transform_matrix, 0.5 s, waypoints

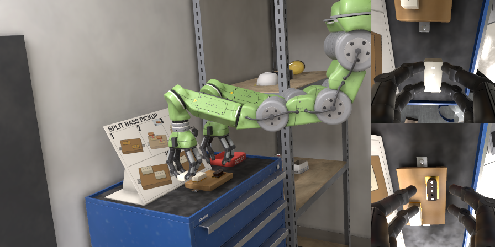R 547 -19 1044, 0 0 -100, -94 35 0, 50, tips 18 -33 146, 18 33 147, -18 33 147, -18 -33 147. L 622 172 1052, 0 0 -100, -93 36 0, 22, tips 18 19 145, 18 -19 145, -18 -19 145, -18 19 145. Base. Camera 227 1499 1484, 27 -94 -19, -96 -26 -9
right matrix: -0.354 -0.935 0.001 0.547 -0.935 0.354 0.000 -0.019 0.000 0.000 -1.000 1.044; gripper: 0.050; thumb: 0.018 -0.033 0.146; index: 0.018 0.033 0.147; middle: -0.018 0.033 0.147; ring: -0.018 -0.033 0.147
left matrix: -0.355 -0.935 -0.003 0.622 -0.935 0.355 -0.001 0.172 0.002 0.002 -1.000 1.052; gripper: 0.022; thumb: 0.018 0.019 0.145; index: 0.018 -0.019 0.145; middle: -0.018 -0.019 0.145; ring: -0.018 0.019 0.145
base: 0.000 0.000 0.000

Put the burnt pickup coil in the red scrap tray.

right matrix: -0.362 -0.932 0.000 0.550 -0.932 0.362 0.000 -0.019 0.000 0.000 -1.000 1.013; gripper: 0.041; thumb: 0.018 -0.028 0.146; index: 0.018 0.028 0.147; middle: -0.018 0.028 0.147; ring: -0.018 -0.028 0.147
left matrix: -0.355 -0.935 -0.003 0.622 -0.935 0.355 0.000 0.171 0.001 0.003 -1.000 1.051; gripper: 0.007; thumb: 0.019 -0.007 0.132; index: 0.018 0.019 0.124; middle: -0.018 0.019 0.124; ring: -0.018 -0.020 0.123
